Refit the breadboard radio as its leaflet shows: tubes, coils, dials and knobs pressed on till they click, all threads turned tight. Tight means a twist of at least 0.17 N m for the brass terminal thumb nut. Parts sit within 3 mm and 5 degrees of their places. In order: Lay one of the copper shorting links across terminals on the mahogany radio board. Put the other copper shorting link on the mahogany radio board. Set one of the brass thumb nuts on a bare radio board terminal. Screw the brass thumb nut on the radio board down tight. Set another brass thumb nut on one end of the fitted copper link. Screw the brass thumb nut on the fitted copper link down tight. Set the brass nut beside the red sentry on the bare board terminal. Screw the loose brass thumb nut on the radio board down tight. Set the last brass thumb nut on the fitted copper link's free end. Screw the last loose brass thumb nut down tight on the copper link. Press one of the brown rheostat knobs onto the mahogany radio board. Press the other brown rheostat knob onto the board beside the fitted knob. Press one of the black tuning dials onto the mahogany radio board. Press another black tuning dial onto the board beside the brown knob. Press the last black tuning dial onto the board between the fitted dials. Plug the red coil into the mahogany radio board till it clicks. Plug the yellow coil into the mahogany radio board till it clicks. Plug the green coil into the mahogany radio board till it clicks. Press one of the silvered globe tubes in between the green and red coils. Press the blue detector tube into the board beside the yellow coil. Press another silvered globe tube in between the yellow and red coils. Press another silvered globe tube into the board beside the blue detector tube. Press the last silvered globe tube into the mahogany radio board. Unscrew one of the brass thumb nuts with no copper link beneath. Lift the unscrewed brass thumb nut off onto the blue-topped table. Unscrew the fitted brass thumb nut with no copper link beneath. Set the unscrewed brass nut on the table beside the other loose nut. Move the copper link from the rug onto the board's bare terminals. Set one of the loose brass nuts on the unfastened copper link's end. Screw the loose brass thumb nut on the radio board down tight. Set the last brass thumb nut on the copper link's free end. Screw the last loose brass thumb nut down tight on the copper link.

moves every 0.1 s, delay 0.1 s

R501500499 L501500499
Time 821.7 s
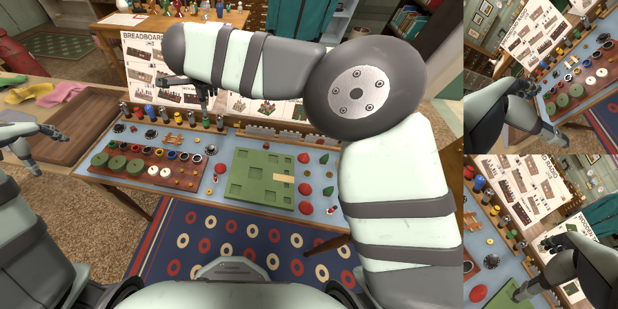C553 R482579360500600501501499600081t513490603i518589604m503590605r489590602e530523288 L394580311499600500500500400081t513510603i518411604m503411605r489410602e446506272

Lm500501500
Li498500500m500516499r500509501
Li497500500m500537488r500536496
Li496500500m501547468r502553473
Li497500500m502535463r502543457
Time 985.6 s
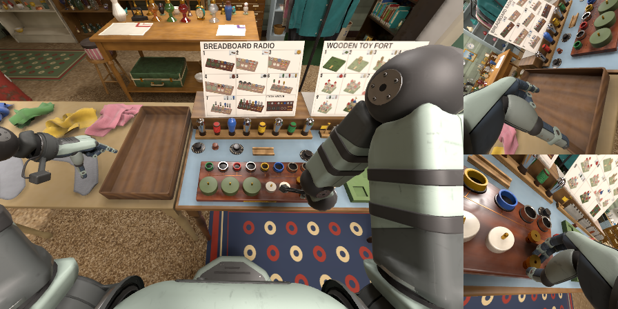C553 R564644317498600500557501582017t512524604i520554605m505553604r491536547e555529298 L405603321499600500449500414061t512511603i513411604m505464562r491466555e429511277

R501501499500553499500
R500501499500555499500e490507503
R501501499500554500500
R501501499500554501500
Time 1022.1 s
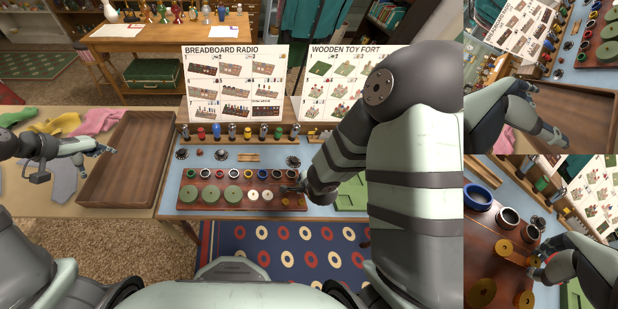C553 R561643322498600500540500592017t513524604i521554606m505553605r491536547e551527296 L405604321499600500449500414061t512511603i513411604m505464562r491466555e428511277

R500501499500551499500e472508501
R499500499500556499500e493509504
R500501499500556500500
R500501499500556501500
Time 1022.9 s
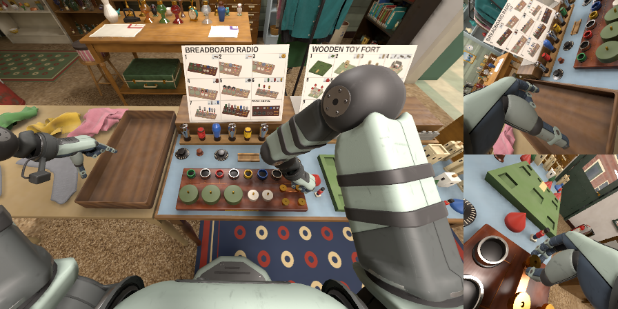C553 R561643322499600501594501467017t513524604i521553606m505553605r491536547e545537302 L405603321499600500449500414061t512511603i513411604m505464562r491466555e428511277

R499501499500555500500
R499500500500555500500
R500500500500551501500t502516495m500495498
R500501500500532501500t502514496i497488496m500496499
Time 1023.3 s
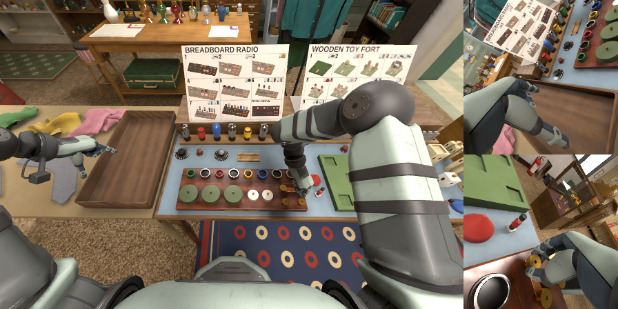C553 R561643322500600501541501409017t513524604i521554606m505553605r491536547e558544306 L405603321500600500449500414061t512511603i513411604m505464562r491466555e428511277

R500500499500512500500t502516495i497487495m500495498
R499500499t503517495m500494498
Rt503514496i498488496m500495498
Rt502512497i498491497m500496499
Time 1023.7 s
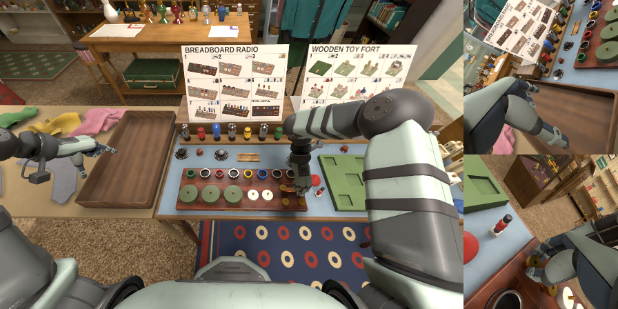C553 R561643323500600500512501401017t513524604i521554606m505553605r491536547e566547306 L405603321500600500449500414061t512511603i513411604m505464562r491466555e428511277

R500500499500498501500t500504499i499497499m500499499
R499500499500496501500t499500500i499500500m500501500
R499501499501493500500t500499500i500501500
R500501499501487500500m500501500
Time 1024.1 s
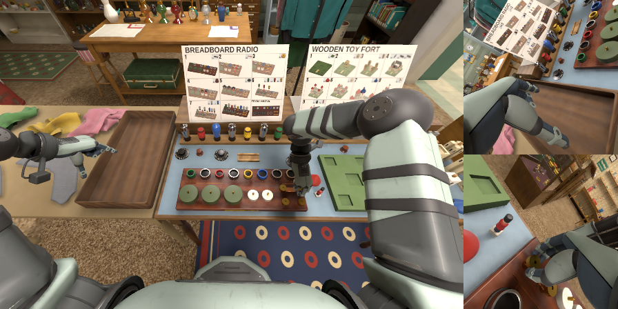C553 R561643322499600500515500401019t512522605i521555606m505554605r491536547e565547306 L405603321499600500449500414061t512511603i513411604m505464562r491466555e428511277

R500500498500472500500t500499500i500500499m500501500
R501501498500456500500t500497500i500502500m500503500
R501501498501449499500t500494500i499508500m500507500r500499502
R501500499501447499500i499508499m500507500r500499504
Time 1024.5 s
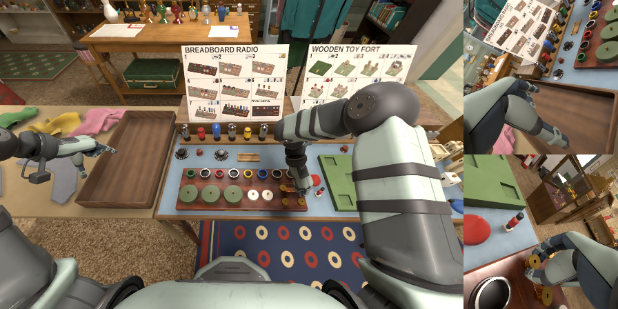C553 R561644322498600501560501420024t512520605i521557606m505556605r491536547e553541305 L405603321499600500449500414061t512511603i513411604m505464562r491466555e428511277

R501500499500447500500t500497500i499504499r500499504
R502500499500447500500r500499505
R502501499500448500500i500499500r500499504
R501501499501448500500m501500500r500499504
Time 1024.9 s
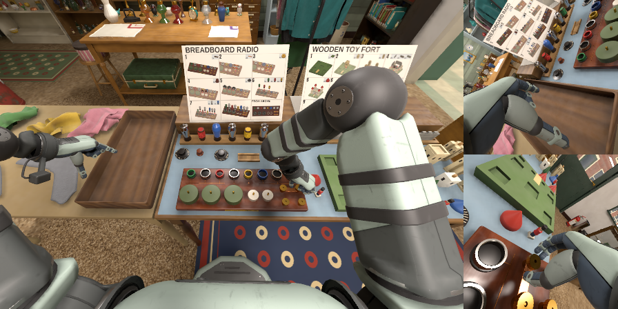C553 R561643322499600500599501485034t512516605i520563605m505562605r491534552e543534300 L405603321500600500449500414061t512511603i513411604m505464562r491466555e428511277

R501501499501447500500
R501500500501446500500
R501500500501447500500
R501500500501449500500
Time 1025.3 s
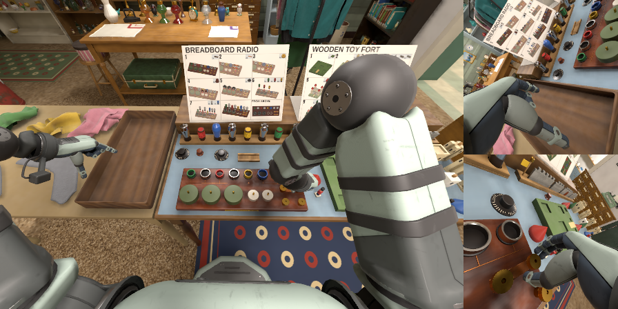C553 R561643322499600500581501559034t512516605i520562605m506562605r491534555e543530297 L405603321500600500449500414061t512511603i513411604m505464562r491466555e428511277

R501501500500456500500
R501501501500464500500e540492496
R501501500500467501500e536492493
R500500500501468500500e539494492
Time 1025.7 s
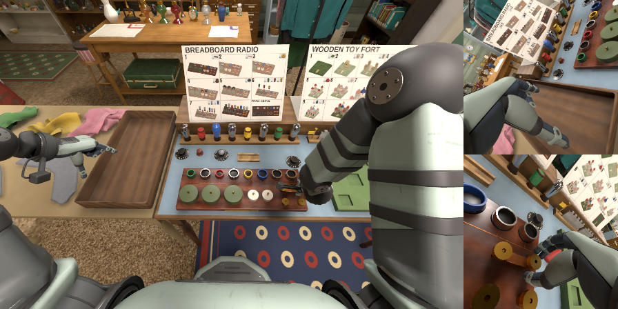C553 R561643322499600500538500592034t512516605i520562605m506562605r491534555e555528297 L405603321500600500449500414061t512511603i513411604m505464562r491466555e428511277

R500500500501468500500e541498492
R501501500500468500500e540502492
R500500501500466501500
R500500501500461501500
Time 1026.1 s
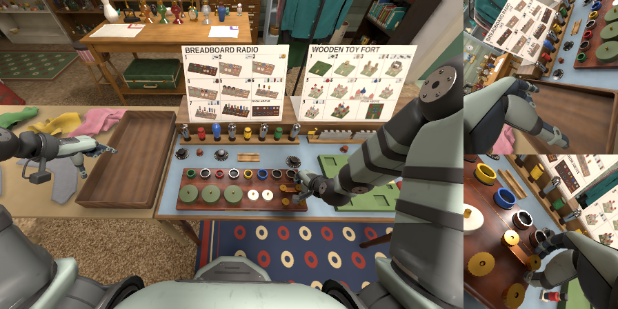C553 R561643322499600501494499600034t512516605i520562605m506562605r491534555e571527294 L405604321500600500449500414061t512511603i513411604m505464562r491466555e428512277

R500501500501455500500
R500501500501451500500
R499501500500447500500
R499501499500447500500e493510512
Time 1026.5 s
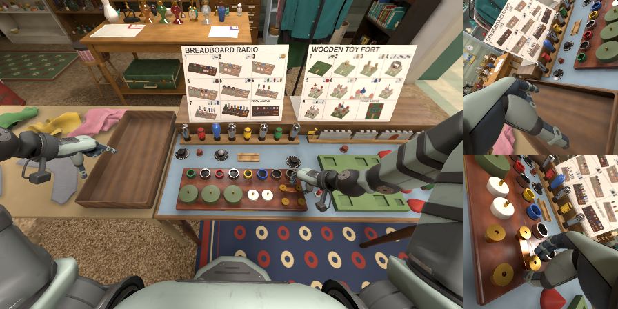C553 R561643323499600501437498577034t512516605i520562605m506562605r491534555e585530290 L405603321499600500449500414061t512511603i513411604m505464562r491466555e428512277

R499501499500446500500
R499501499500447500500
R499501499500447500500
R499501498500447500500
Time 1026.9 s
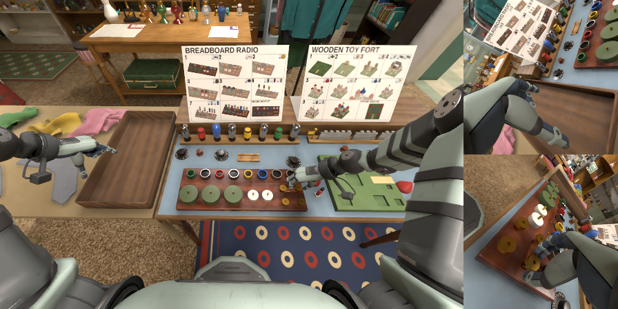C553 R561643323498600502401498510034t512516605i520562605m506562605r491534555e581536296 L405604321499600500449500414061t512511603i513411604m505464562r491466555e428512277

R499501498500447499500
R499501498500447499500
R499501498500448500500
R500501498499447500500
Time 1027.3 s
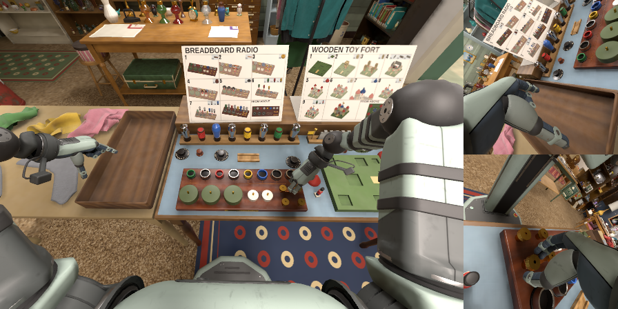C553 R560644323499600502422500437034t512516605i520562605m506562605r491534555e569542304 L405604321499600500449500414061t512511603i513411604m505464562r491466555e428512277

R500501498500449499500
R499501499500467500500
R499500499500487500500
hold
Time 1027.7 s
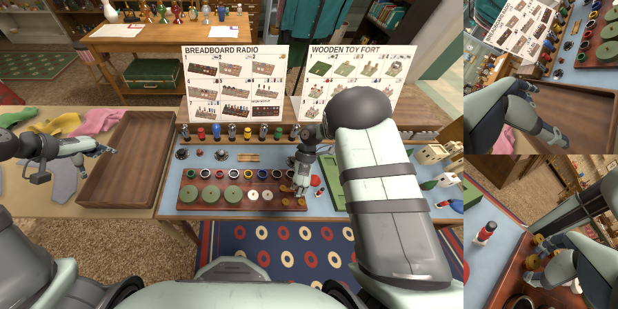C553 R561644322498600501478500402034t512516605i520562605m506562605r491534555e550547307 L405604321500600500449500414061t512511603i513411604m505464562r491466555e429512277

R502501499
hold
hold
R501501499500501500500t500504500i500497500m500496500
